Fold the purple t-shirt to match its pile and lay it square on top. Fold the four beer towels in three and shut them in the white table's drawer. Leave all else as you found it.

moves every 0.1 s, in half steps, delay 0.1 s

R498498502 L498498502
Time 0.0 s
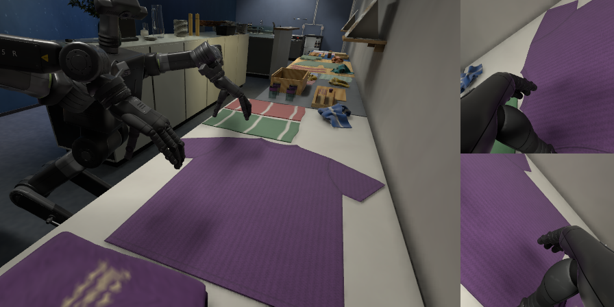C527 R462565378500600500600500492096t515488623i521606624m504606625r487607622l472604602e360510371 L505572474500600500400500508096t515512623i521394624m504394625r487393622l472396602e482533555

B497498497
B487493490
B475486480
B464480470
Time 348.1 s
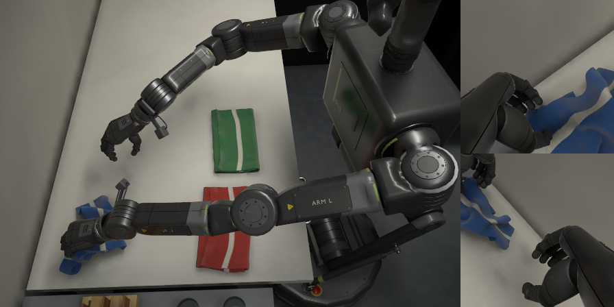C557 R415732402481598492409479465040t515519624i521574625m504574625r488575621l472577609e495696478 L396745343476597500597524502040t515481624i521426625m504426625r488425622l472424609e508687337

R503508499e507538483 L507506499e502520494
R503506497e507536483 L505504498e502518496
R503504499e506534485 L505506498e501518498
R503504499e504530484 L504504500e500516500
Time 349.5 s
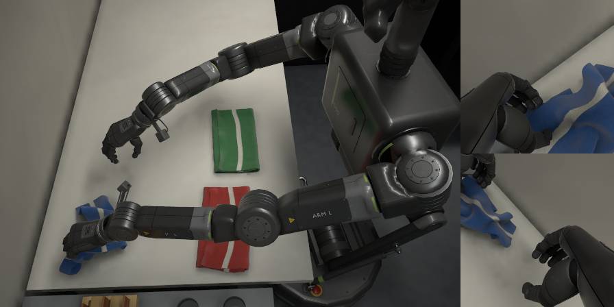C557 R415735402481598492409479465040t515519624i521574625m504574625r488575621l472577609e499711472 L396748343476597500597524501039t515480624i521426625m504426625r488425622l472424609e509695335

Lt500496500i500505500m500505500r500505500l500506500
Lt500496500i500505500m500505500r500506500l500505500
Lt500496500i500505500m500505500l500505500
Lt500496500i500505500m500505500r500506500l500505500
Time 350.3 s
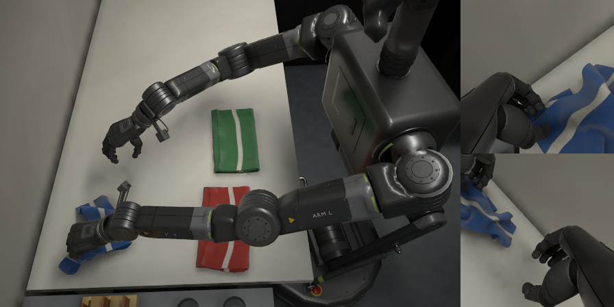C557 R415735402481598492409479465040t515519624i521574625m504574625r488575621l472577609e499711472 L396748343476597500597524501017t515471624i521439625m504439625r488440622l472438609e509695335

Lt499495500i500505500m500505500r500506500l500505500
Lt499495500i500505500m500505500r500506500
Lt500495500i500506500m500505500r500506500l501505500
Lt500495500i500506500m500505500r500506499l501505500
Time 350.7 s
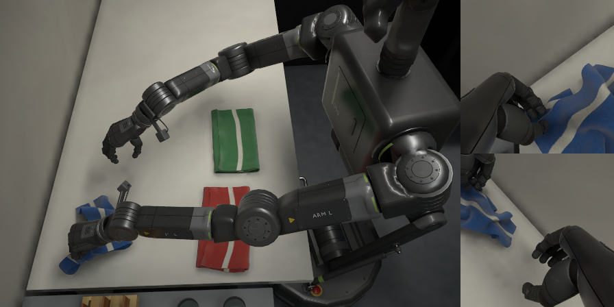C557 R415735402481598492409479465040t515519624i521574625m504574625r488575621l472577609e499711472 L396748343476597500597524501006t515465624i521444626m504445625r488447622l472444609e509695335

Lt500495500i500506499m500505500l500505500
Lt500495500i500506499m500505500l500505500
Lt500494500m500505500r500501500
Lt500493500
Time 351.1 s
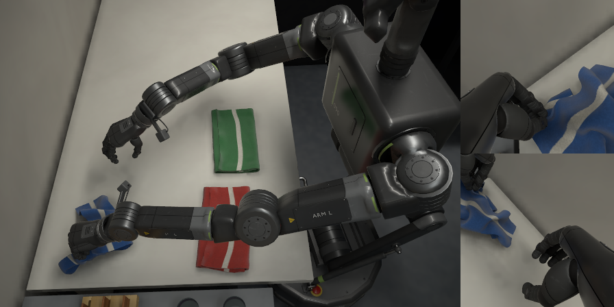C557 R415735402481598492409479465040t515519624i521574625m504574625r488575621l472577609e499711472 L396748343476597500597524501000t515461625i521450625m504450626r488453621l472449609e509695335

Lt500492499
Lt501493498i499504499m500502499
Lt501487496i499506498m500503498
Lt502483494i499509496m500504497
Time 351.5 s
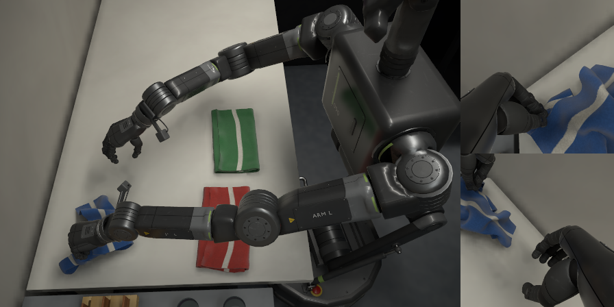C557 R415735402481598492409479465040t515519624i521574625m504574625r488575621l472577609e499711472 L396748343476597500597524501000t514459626i521451625m504452626r488453621l472451609e509695335

hold
hold
hold
hold
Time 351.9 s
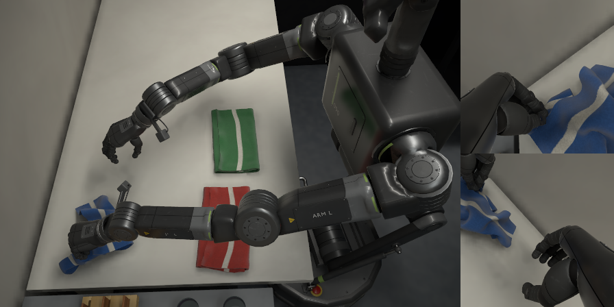C557 R415735402481598492409479465040t515519624i521574625m504574625r488575621l472577609e499711472 L396748343476597500597524501000t514457625i522450625m504452626r488453621l472451609e509695335

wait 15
L507496499
hold
hold
hold
hold
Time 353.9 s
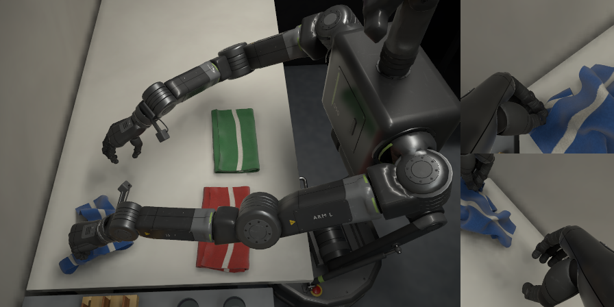C557 R415735402481598492409479465040t515519624i521574625m504574625r488575621l472577609e499711472 L396748343476597500597524502000t514457625i522450625m504452626r488453621l472451609e509696334

Lt502492497i499504498m500499499r499495501l499495501
Lt501508500i499490501m499487501r499483502l498484502
Lt501516500i501480501m499476501r498473502l499476501
Lt501521500i500482500m500478500r500481500l501479499
Lt500518499i499485499m501486499r502492498
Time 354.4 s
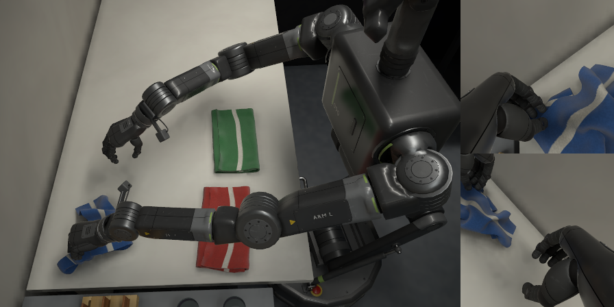C557 R415735402481598492409479465040t515519624i521574625m504574625r488575621l472577609e499711472 L396748343476597500597524501015t515466625i522437626m503435626r486433624l471432611e509696334

Lt500511499m501494499r502496498l501494499
hold
hold
hold
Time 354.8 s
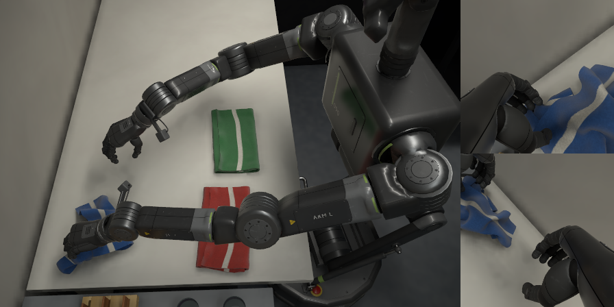C557 R415735402481598492409479465040t515519624i521574625m504574625r488575621l472577609e499711472 L396748343476597500597524501039t515480624i521426625m504426625r488426621l472424609e509696334

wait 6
R506492500502502501500 L505488498499500502500
R511488505 L508478497
R518482509500504500500 L512468496500500504500
R523480514501506498500 L518460499500500506500
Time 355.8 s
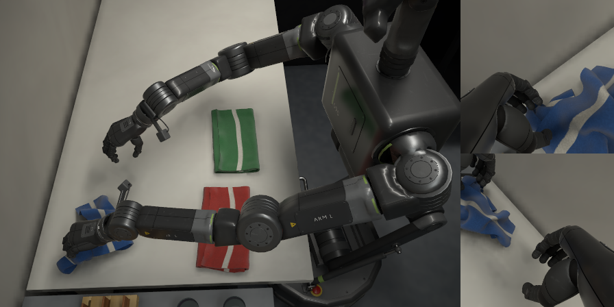C557 R416734403480598493408479466040t515519624i521574625m504574625r488575621l472577609e499711472 L396746343475597499597525501039t515480624i521426625m504426625r488426621l472423609e510698332

R529476519501506498500 L525452502500500506500e519528454
R534474523501508498500 L533448505501500507500
R536474528502508496500 L543448507501500507500
R536476528502508496500 L548452509501500509500
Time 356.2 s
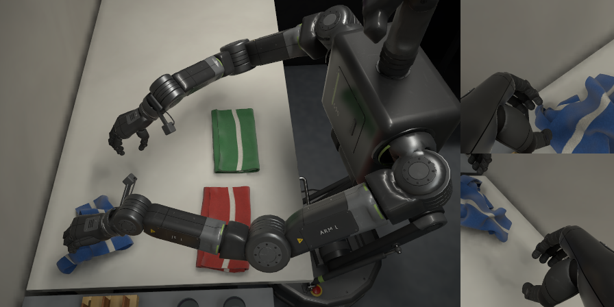C557 R421730407481598494407480470040t515519624i521574625m504574625r488575621l472577609e500711477 L401737343470596499595530501039t515480624i521426625m504426625r488426621l472423609e514704323

R537480530502508496500 L551462508501500509500
R540486529502508496500 L553474509501500509500
R539488527502506496500 L554480510501498509500
R539488525502506496500 L558484511501496509500
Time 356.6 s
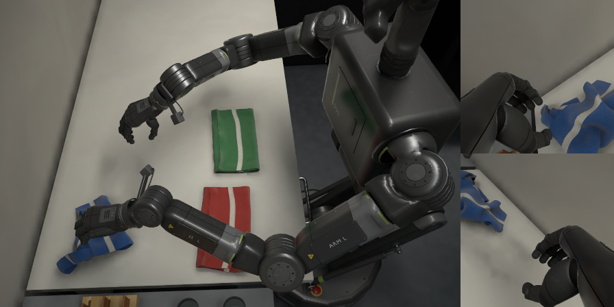C557 R429726414483598496405482476040t515519624i521574625m504574625r488575621l472577609e503711482 L411729345464593499593536502039t515480624i521426625m504426625r488426621l472423609e521712315

R541488528502506496500 L562488513501494509500e538542492
R541490526502504496500 L562490513499492508500e539542499
R537494522502504496500 L558492511499492508500
R532496517 L551494508499494508500
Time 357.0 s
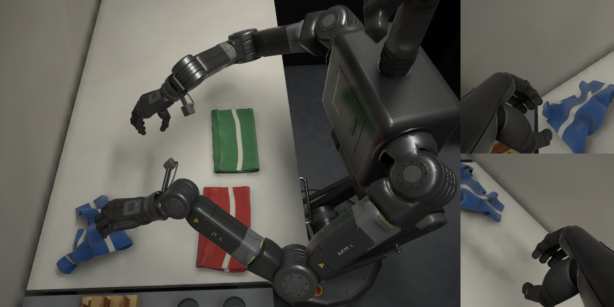C557 R437724419485599497403485479040t515519624i521574625m504574625r488575621l472577609e506711488 L423726348458591497590543505039t515480624i521426625m504426625r488426621l472423609e529721313

R523496512501502498500 L539498505500494506500
R516496509 L528500505500496504500
R511498505
R506498500 L506498500
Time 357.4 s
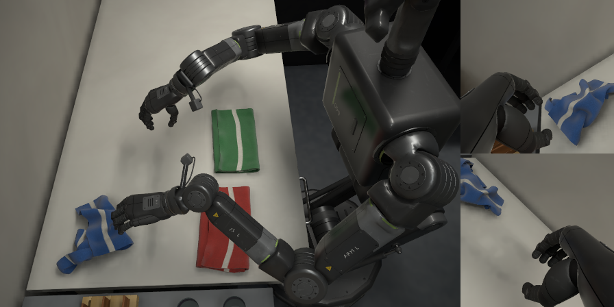C557 R442724422486599498403486481040t515519624i521574625m504574625r488575621l472577609e509711492 L431725350453588495588547509039t515480624i521426625m504426625r488426621l472423609e535726312

hold
hold
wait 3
L500500500
R501496498
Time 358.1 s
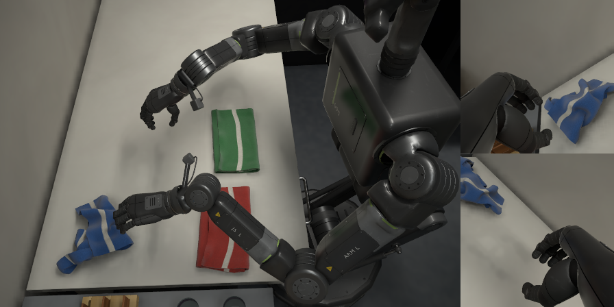C557 R443724423486599498403486481040t515519624i521574625m504574625r488575621l472577609e509711492 L432725350453588495588547509039t515480624i521426625m504426625r488426621l472423609e535726312

hold
hold
R503498499
hold
B498499500
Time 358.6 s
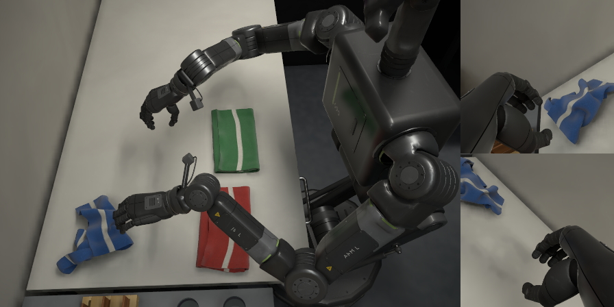C557 R442724423486599498403486481040t515519624i521574625m504574625r488575621l472577609e509711492 L431726350453588495588547509039t515480624i521426625m504426625r488426621l472423609e535726313

B493497498
B484495496
B475493495
B467490493
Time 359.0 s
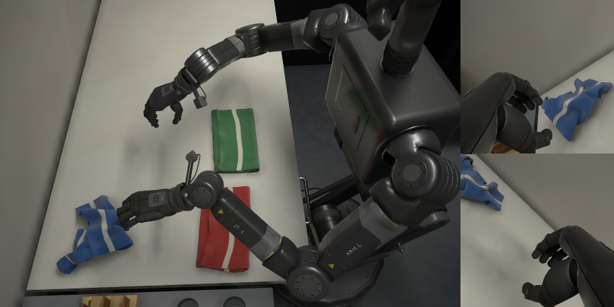C557 R446724426487599498403487482040t515519624i521574625m504574625r488575621l472577609e512711494 L435726353454588496588547508039t515480624i521426625m504426625r488426621l472423609e538726315

B460487491
B454485490
B449484489
B444483488
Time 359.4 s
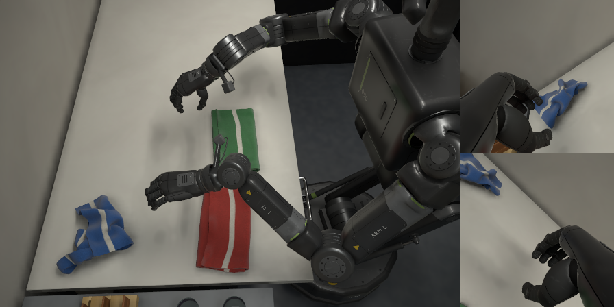C557 R465724439486599499402486484040t515519624i521574625m504574625r488575621l472577609e531711504 L452726367453588497588547506039t515480624i521426625m504426625r488426621l472423609e552727324

B440481487
B436480486
B435480485
B434480485
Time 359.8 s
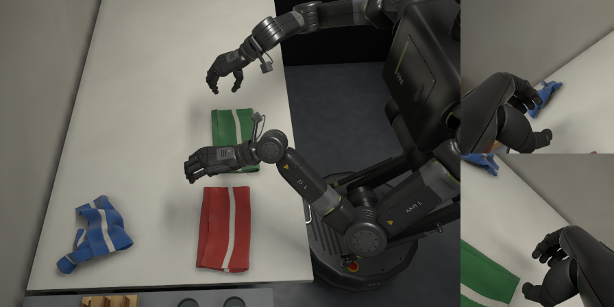C557 R492724457486599499402486488040t515519624i521574625m504574625r488575621l472577609e560711519 L476726386453588499588547502039t515480624i521426625m504426625r488426621l472423609e573726338

B434480486
B437480486
B439481486
B443483488
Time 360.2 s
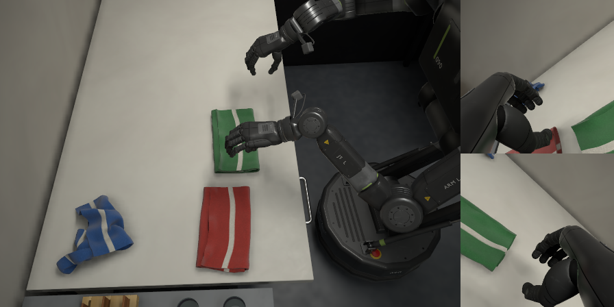C557 R522724475486599500401486493040t515519624i521574625m504574625r488575621l472577609e592711534 L502726404453588501588547498039t515480624i521426625m504426625r488426621l472423609e597726353

B448484489
B454485490
L497500497 B460487491
B468490493
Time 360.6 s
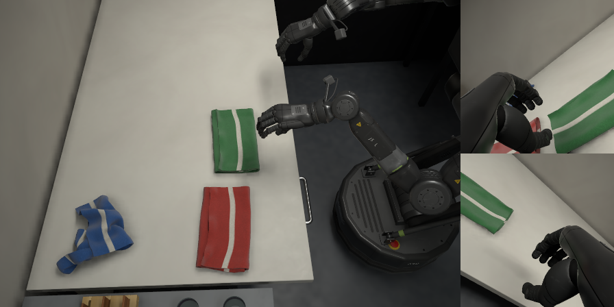C557 R545724487486599500401486496040t515519624i521574625m504574625r488575621l472577609e618711544 L523725418453588502588547495039t515480624i521426625m504426625r488426621l472423609e617726363

B475492494
B483495496
B491498498
hold
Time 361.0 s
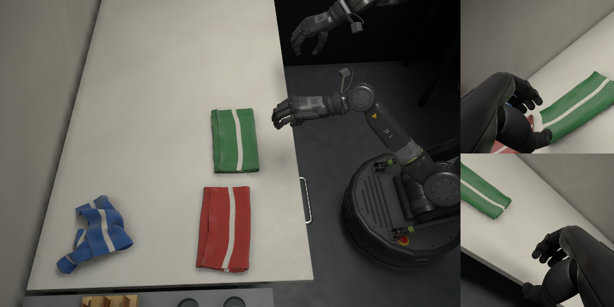C557 R556724493486599500401486498040t515519624i521574625m504574625r488575621l472577609e632711549 L533725423453588503588547494039t515480624i521426625m504426625r488426621l472423609e627726368

hold
hold
hold
hold
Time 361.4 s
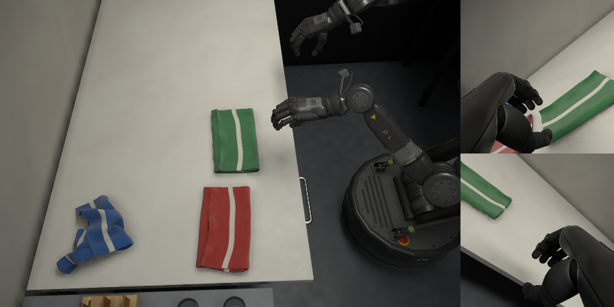C557 R555724493486599500401486498040t515519624i521574625m504574625r488575621l472577609e633711550 L532726423453588503588547494039t515480624i521426625m504426625r488426621l472423609e628726369

hold
hold
hold
R502498496 L511500494t500499500r500501500l500501500
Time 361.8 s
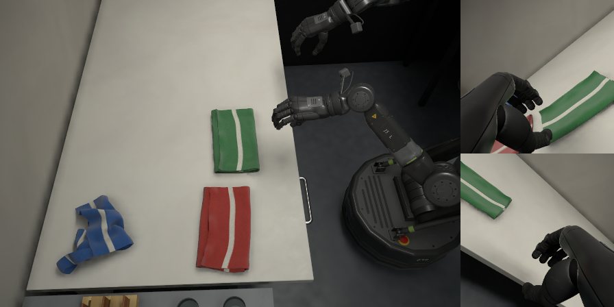C557 R556724493486599500401486498040t515519624i521574625m504574625r488575621l472577609e633711550 L532726423453588503588547494039t515480624i521426625m504426625r488426621l472423609e628726369

R504498495500498500500 L524502488499498502500t500494500i500502500m500502500
R505498493500494500500 L535506482501498503500t500500501i500499500m501500500
R505498493500492500500 L544510477501498503500t500496500i500502500m500502500
R506500492500492500500 L553516470500496504500t500502500i500499500m500501500
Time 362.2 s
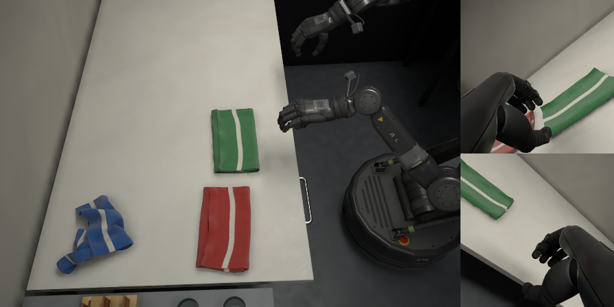C557 R556724492486599500401486495040t515519624i521574625m504574625r488575621l472577609e633711550 L537727421452588503587548495036t515478624i521427625m504426625r488426621l472424609e631728366

R506500490499490502500 L559522466500496506500i500501500
R510502487499488502500 L560528464500496506500
R510502487500488500500 L556530465500496504500m500499500
R510502487500488500500 L551532465500496504500e559516462
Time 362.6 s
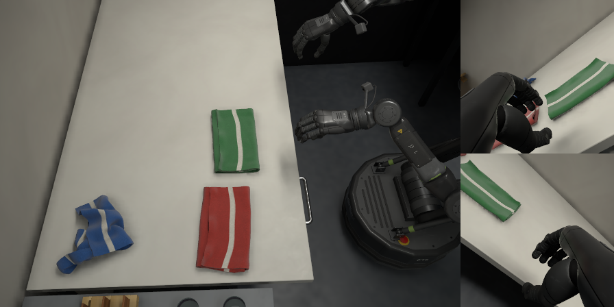C557 R557725490486599498402486488040t515519624i521574625m504574625r488575621l472577609e634711551 L549732414448586502586552497036t515479624i521428625m504428625r488427621l472424609e642734360

R510504487500488500500 L547536465501498507500i500499500e564514461
R512506486500486500500 L547544465501498509500e571514464
R515506485500486500500 L545550464501496509500e576512469
R515506485500486500500 L544554466500496511500
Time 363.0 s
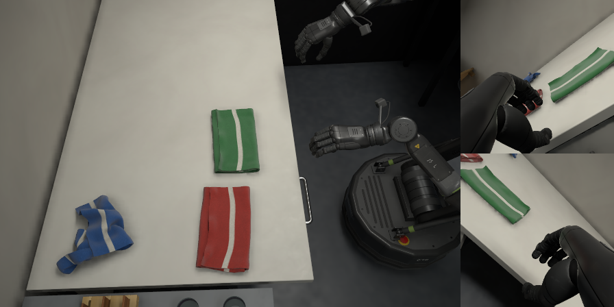C557 R559726487486599497403486478040t515519624i521574625m504574625r488575621l472577609e635711551 L559740407444583501583556499037t515479624i521427625m504427625r488427621l472424609e656738352

R516508483500484500500 L541558465498498510500
R518508483500484500500 L535564467499498508500
R516508483500484500500 L526564468501498509500
R513510484500484500500 L518566473501498509500
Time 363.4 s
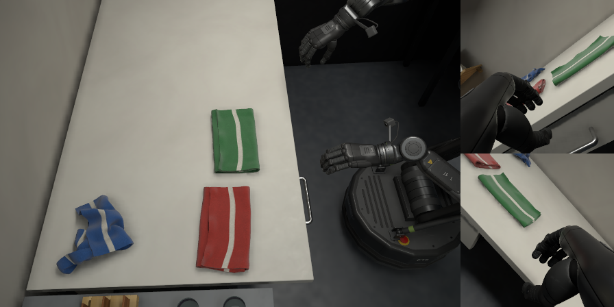C557 R563728484487599496406486468040t515519624i521574625m504574625r488575621l472577609e637711552 L566753400438579499579562500038t515479624i521427625m504427625r488427621l472424609e672739348

R513510484500484500500 L511566474500498506500e541508506
R512508481500484500500 L501564477500500504500
R510508480500484500500 L494564478500500504500
R508508482500486500500 L492560484500500504500
